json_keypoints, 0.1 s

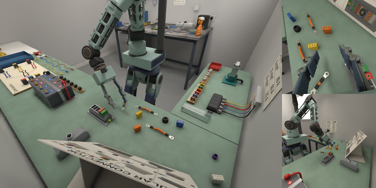R 468 219 965, 10 63 -77, 99 -15 0, 59. Base. Camera 779 624 1406, -60 -50 -62, -61 79 -4
{"arm": {"points": [456.0, 142.9, 1057.5, 428.5, 224.4, 965.0, 506.7, 212.9, 965.4]}, "base": [0.0, 0.0, 0.000]}

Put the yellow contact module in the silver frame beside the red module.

{"arm": {"points": [419.7, 188.4, 1052.4, 396.2, 270.2, 959.1, 473.6, 254.1, 958.9]}, "base": [-0.1, 0.1, 0.000]}
